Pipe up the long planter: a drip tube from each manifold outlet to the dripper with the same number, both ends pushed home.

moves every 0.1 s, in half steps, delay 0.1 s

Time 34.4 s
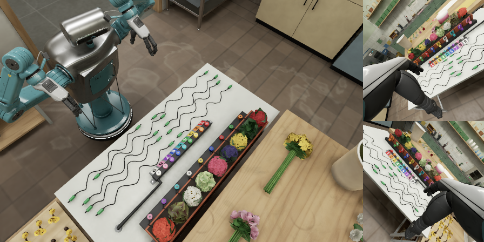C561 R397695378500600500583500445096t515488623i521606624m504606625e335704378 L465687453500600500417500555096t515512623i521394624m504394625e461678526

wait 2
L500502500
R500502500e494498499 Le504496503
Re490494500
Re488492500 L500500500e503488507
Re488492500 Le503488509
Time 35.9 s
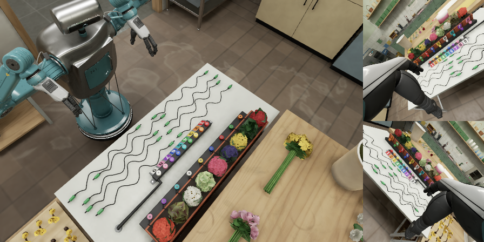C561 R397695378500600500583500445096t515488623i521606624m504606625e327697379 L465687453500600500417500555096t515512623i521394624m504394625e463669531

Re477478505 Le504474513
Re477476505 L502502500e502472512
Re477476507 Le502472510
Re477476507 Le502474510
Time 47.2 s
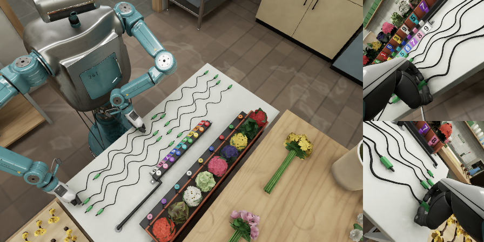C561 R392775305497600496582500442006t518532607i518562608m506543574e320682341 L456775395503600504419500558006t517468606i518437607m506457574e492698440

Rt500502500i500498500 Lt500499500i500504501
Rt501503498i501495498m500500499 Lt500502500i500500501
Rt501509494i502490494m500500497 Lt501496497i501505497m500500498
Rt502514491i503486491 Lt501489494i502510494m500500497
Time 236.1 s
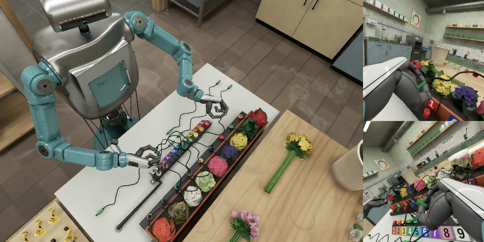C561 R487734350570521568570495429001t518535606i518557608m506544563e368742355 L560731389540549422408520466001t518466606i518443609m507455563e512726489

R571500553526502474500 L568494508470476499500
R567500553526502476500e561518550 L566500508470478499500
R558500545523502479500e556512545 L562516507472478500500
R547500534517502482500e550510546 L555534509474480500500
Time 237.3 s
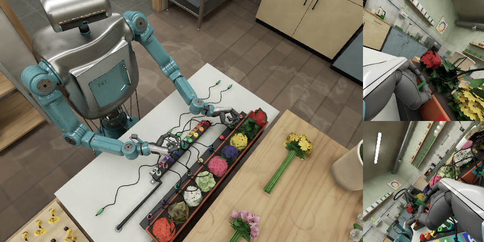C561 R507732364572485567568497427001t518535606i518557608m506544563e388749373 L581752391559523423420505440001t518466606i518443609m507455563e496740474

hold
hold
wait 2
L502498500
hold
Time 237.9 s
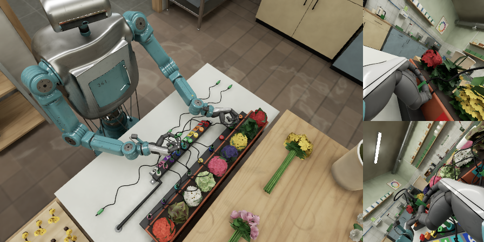C561 R507732364572485568568497427001t518535606i518557608m506544563e388749373 L581753391559523423420505440001t518466606i518443609m507455563e495741474

hold
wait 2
L500500500500500502500
L500506502497498506500
L500514502495498507500e485508492
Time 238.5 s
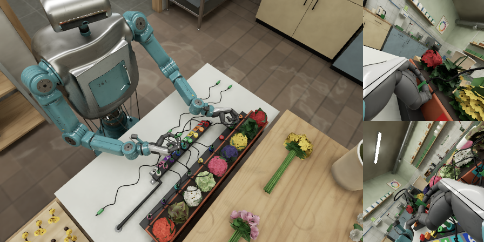C561 R507732364572485568568497427001t518535606i518557608m506544563e388749373 L582753391559523423420504440001t518466606i518443609m507455563e495741474

L498518502495498505500e482510487
L498516502e483508489
Rt502515492i504485490m500501499 L497512504e487506494
L495512507e486508500
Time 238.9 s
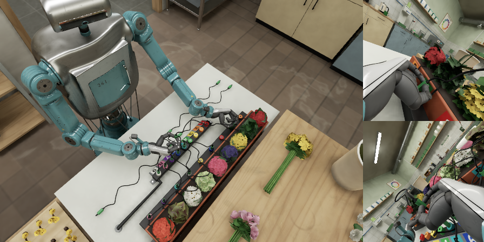C561 R507732364572485568568497427001t518535606i518557608m506544563e388749373 L581756392560523423421500439001t518466606i518443609m507455563e492742472

L493514509e484510502
L492518511e481512503
L492522513
L490524511
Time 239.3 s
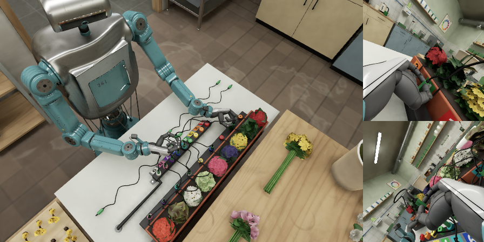C561 R506732364572485567568497427002t518534606i518557608m506545562e388749373 L581757393560522423421500439002t519466607i518443609m507455563e489744471

L493520507
hold
hold
hold
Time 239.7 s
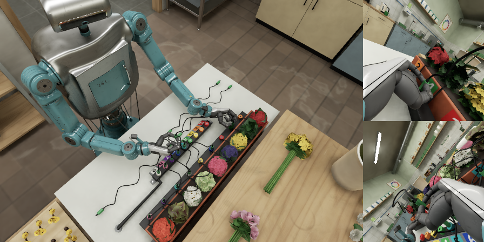C561 R506732364572485568568497427002t518534606i518557608m506545562e388749373 L580758394560522423421500439002t520466607i518443609m507455563e488744472

hold
hold
hold
hold
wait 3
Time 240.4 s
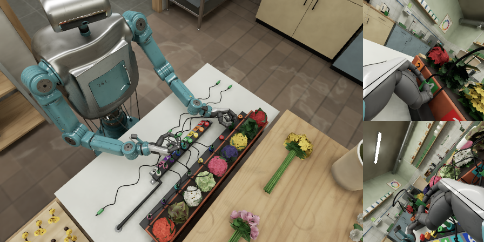C561 R506732364572485568568497427002t518534606i518557608m506545562e388749373 L580758394560522423421500439002t520466607i518443609m507455563e488744472

hold
Lt498482490i504518488m500500499
hold
Lt498488494i502512493
L498508500500500500500t499497498i500503498m500500501
L500504500t500501500i500499500m500500501
Lt500502500
L500500500t500503500i500498500
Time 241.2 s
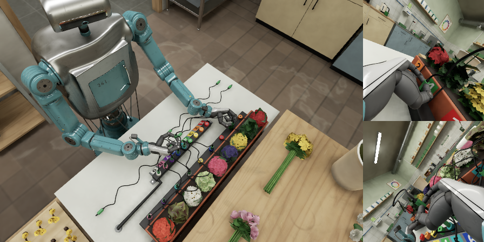C561 R507732365572485568568497427002t518534606i518557608m506545562e388749373 L580758394560521423421500439003t520466607i518442609m507455563e488744472

L501490496t500503501i500497500
L501480494t499504500i499494499m500501503
L501478494500500502500t498501499m500501506
L501482496502500502500t498500499
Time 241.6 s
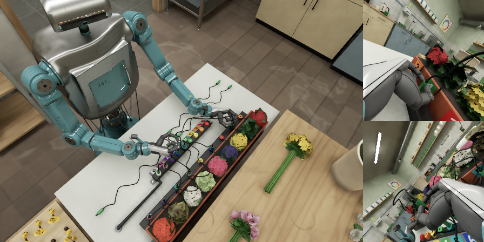C561 R507732364572485568568497427002t518534606i518557608m506545562e388749373 L580756394560522423421500439007t520470607i518439609m507455564e488744472

L500488498i500499500m499500506
L500496500t499500500m499500505
Li500501500m500500504
Lm500500502
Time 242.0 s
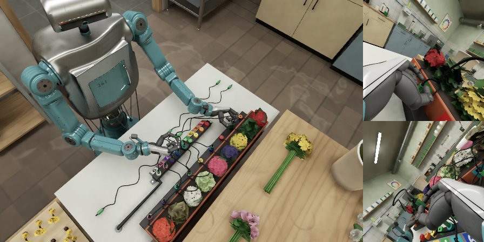C561 R507732364572485568568497427002t518534606i518557608m506545562e388749373 L580753393560523423421500439009t518470606i518436608m506456571e489744472

Lm500500502
Lm500500501
L500502500
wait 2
L502500502t499499500i500502500
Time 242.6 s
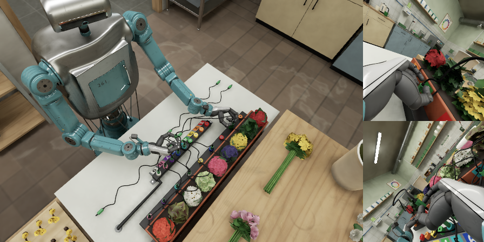C561 R507732364572485568568497427002t518534606i518557608m506545562e388749373 L580754393560523423421500439008t518470606i518436608m506456574e489744472

L504500503t500495500i501506500
Lt500495500
Li501506500
Lt500498500i501506500
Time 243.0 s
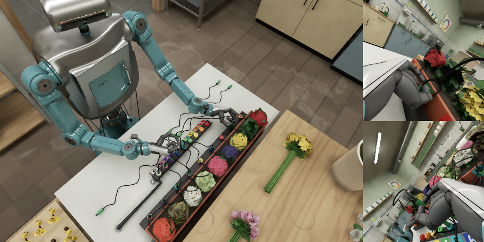C561 R507732364572485568568497427002t518534606i518557607m506545562e388749373 L580754393560523423421500439002t518466607i518441608m506456574e489744472

Li501506500
L498506500t500498500i501505499
L498512500t500502499i500501499
L498520500t501491494i502510493m500500499
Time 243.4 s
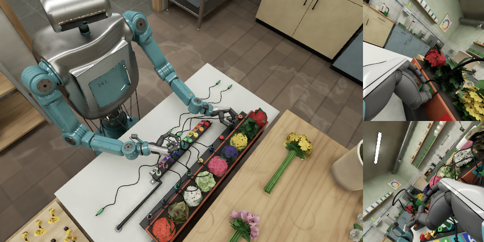C561 R507732364572485568568497427002t518534607i518557607m506545562e388749373 L580754393560522423421500439000t518465607i519447609m506456574e489744472

L498526502t502481488i504518486m500500497
L498534502t503475483i506523481
L496540501t502476484i505522482m500500497
L496542501t502477485m500500497
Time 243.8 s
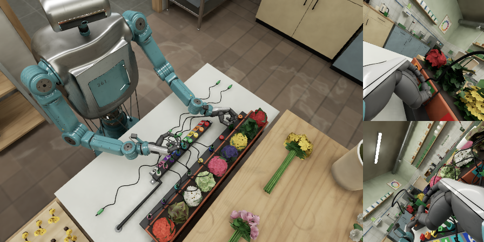C561 R506732365572485568568497427002t518534607i518557607m506545562e388749373 L581755394560521423421501439000t520463604i519448607m506456571e488744471

L496542501m500500497
L496542501i505522482m500500497
hold
Li505523482m500500497
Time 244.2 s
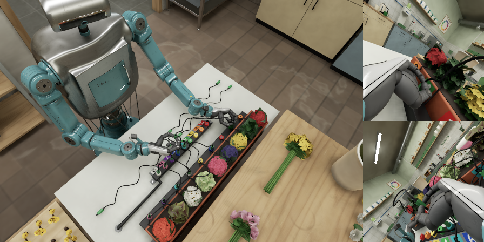C561 R506732365572485567568497427002t518534607i518557607m506545562e388749373 L581756393560521423421501439000t520462604i520448607m506456568e488744471

hold
hold
L495536505t502477484i505523481m500500497
hold
hold
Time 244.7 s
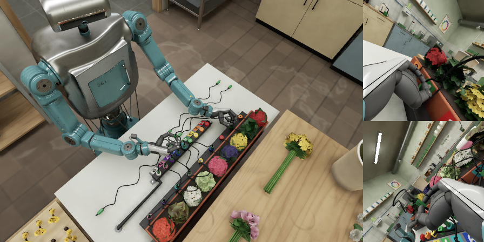C561 R506732365572485568568497427002t518534607i518557607m506545562e388749373 L581756393560521423421501439000t520462605i520448608m507456565e488744471

Lm500499499
hold
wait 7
L497522504
L498510502
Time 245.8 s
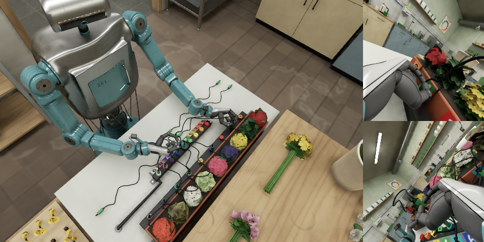C561 R506732365572485568568497427002t518534607i518557607m506545562e388749373 L581756393560521423421501439000t520462605i520448608m507455563e488744471

L500500502
L500492500
L500492500e506496503
Rt501515490
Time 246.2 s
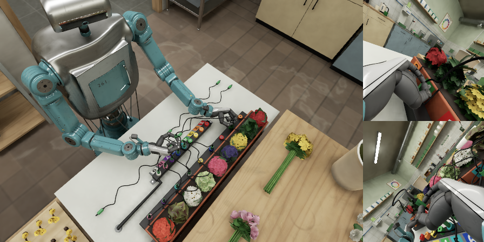C561 R507732364572485568568497427002t518534607i518557607m506545562e388749373 L581755393559523423421500439000t519462605i519448608m507455563e488744471

hold
hold
hold
hold
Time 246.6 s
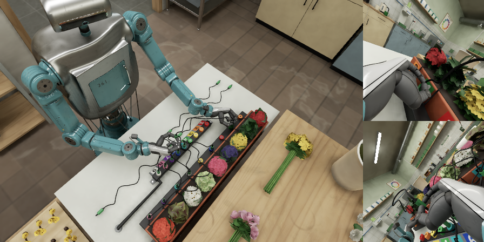C561 R507732364572485568568497427002t518534606i518557607m506545562e388749373 L581755393560523423421500439000t518462605i519449608m507455563e489744471

hold
hold
hold
hold
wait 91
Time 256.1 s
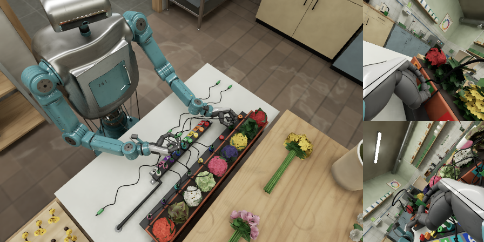C561 R507732364572485567568497427002t518534606i518557607m506545562e388749373 L581755393560522423421500439000t518462605i519449608m507455563e489744471

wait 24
Rt500515492
hold
hold
hold
hold
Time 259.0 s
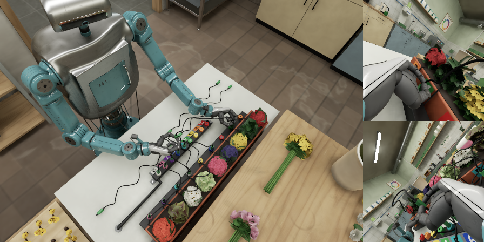C561 R507732364572485567568497427002t517534606i518557607m506545562e388749373 L581755393560522423421500439000t518462605i519449608m507455563e489744471

R499498504 Lt504476483i506523480
R502496514e497498491 Lt503479487i505520484m500500501
R505494531e494496485 L500498502t501491495i501506494m500502504
R507490548e496498487 Lt500505501i499490499m500502507
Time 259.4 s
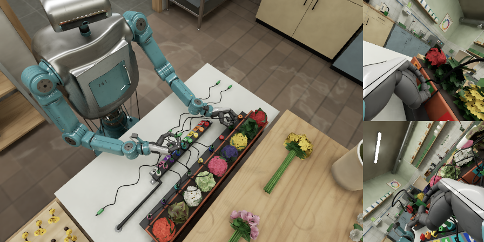C561 R507732366572485568568497427002t517534606i518557607m506545562e388749372 L581755393560522423421499439000t518462605i519449608m507455563e489744471

R509488558t503517490i504484490e499498492 L500496502t500510501i498486500m500501510
R510488552502500500500e504496490 L495482507t500512502i498485500
R508490540e504496488 L490466513t500508501i499492501
R503494521e503498492 L485440518t500502500i500498500m500499502
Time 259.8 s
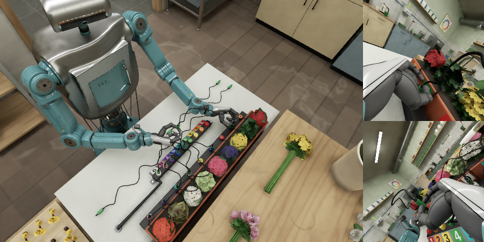C561 R509730376572485567568498427002t518534606i518557608m506545562e387748370 L580753394560522423421500439009t517470606i518436607m507457572e489744472

R501498506e501498496 L478422525
Re500498498 L468422538506508501500
L458432546514520502500
L451450545518528503500e525480599
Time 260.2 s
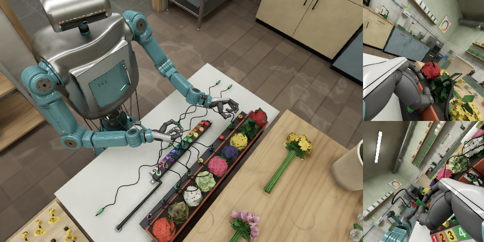C561 R509729379572485567568498427002t518534606i518557608m506545562e387747369 L576738399558524422420500440013t517473606i518434608m507456574e490744480

L448464538520530503500e527470599
L445472530519532505500e529462589
L442472523519532505500e530456580
L437472513522532503500e530452565
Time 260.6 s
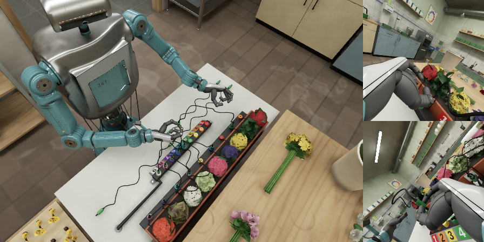C561 R509729379572485567568498427002t518534606i518557608m506545562e387748369 L564730407540537416409505459012t517472606i518434608m507456574e495738501

Re500498498 L433472502522532503500e533452548
Re500500500 L429472489521532505500e534456528
L426472479519532505500e537462510
L422472468520532503500e537470485
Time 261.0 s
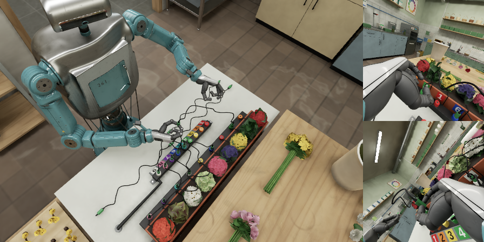C561 R509729379572485567568498427002t518534606i518557608m506545562e387748369 L549724408519551416402507482012t517472606i518434608m507456574e502729511

L419470459522532503500e538480463
L416470453522532503500e537486441
L415472448519532505500e536490427
L417476445519530505500e532492414
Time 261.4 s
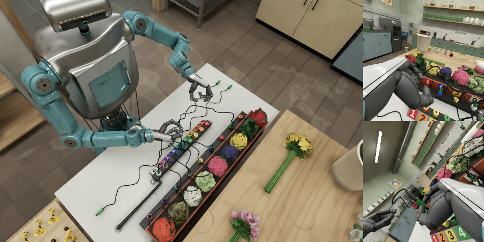C561 R509729379572485567568498427002t518534606i518557608m506545562e387748369 L530719400499564423400506506012t517472606i518434608m507456574e509724504

L421482445518528503500e524492409
L436500446514522502500e508500420
L453518448510514504500e496508437
Re500498498 L472528457506508503500
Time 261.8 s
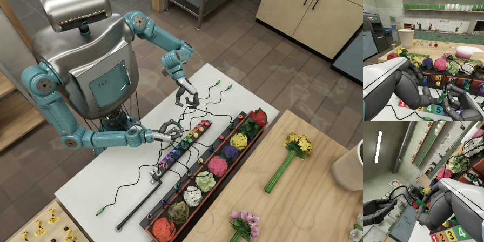C561 R509729379572485567568498427002t518534606i518557608m506545562e388748369 L513716389483573434403501526012t517472606i518434608m507456574e514724486

L485528469
L493518483
hold
hold
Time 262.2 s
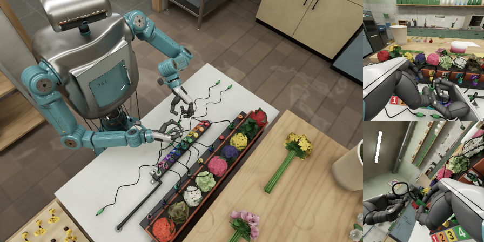C561 R510729379572485567568498427002t518534606i518557608m506545562e387748369 L509721382480574436404500529012t517472606i518434608m507456574e512726480

hold
L499506494
L498514490500500498500
L496518485
L496516485
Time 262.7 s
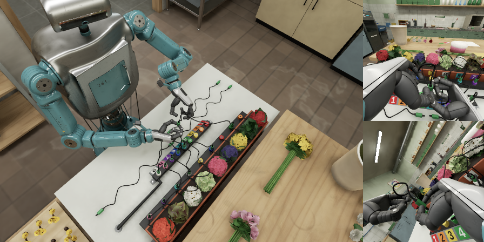C561 R509729379572485567568498427002t518534606i518557608m506545562e387748369 L509723381480574436404500529012t517472606i518434608m507456574e511727479

L496516485
L496514487
L496514489
L498512490
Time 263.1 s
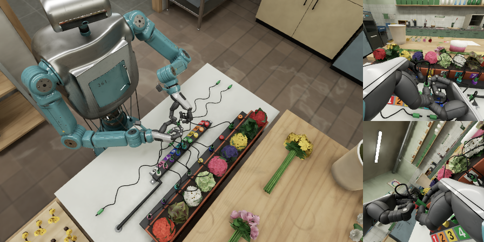C561 R509729379572485567568498427002t518534606i518557608m506545562e387748369 L508726378481575436404500529012t517472606i518434608m507456574e510728477

L499508494
hold
hold
hold
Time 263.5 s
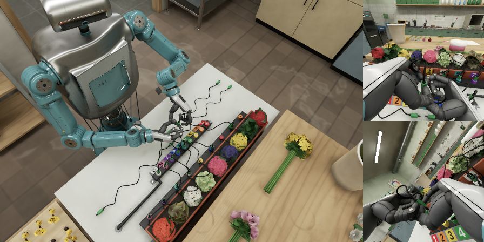C561 R509729379572485567568498427002t518534606i518557608m506545562e387748369 L508728377481574436404500529012t517472606i518434608m507456574e509729477

Lt500496500i500505500
hold
Lt500496500
Lt500497500i501505500
Li501505500
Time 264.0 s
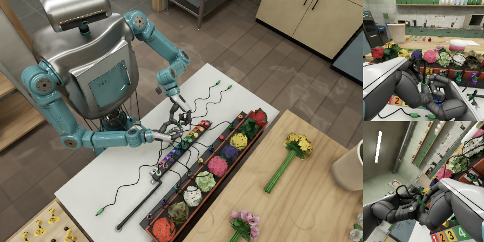C561 R509729379572485567568498427002t518534606i518557608m506545562e387747369 L508728377481574436404500529006t518469606i518438608m507456574e509729477

Lt500498500i501505500
Lt500497500i499500500
Lt500498499i500503499
Lt501492495i502509495m500500497
